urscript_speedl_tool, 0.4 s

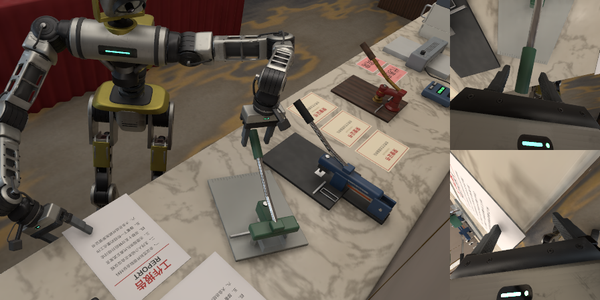R -314 906 536, 67 74 2, -74 67 -2, 108. L 176 669 750, -1 100 3, -96 0 -29, 60. Camera 1742, 9 69 72, 99 -13 0

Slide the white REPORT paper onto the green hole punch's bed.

speedl(in_tool([-0.019, 0.019, -0.010, -0.01, 0.00, 0.00]), a=5) # right
rq_move(6) # right
speedl(in_tool([0.000, 0.000, 0.000, 0.00, 0.00, 0.00]), a=5) # left
rq_move(115) # left
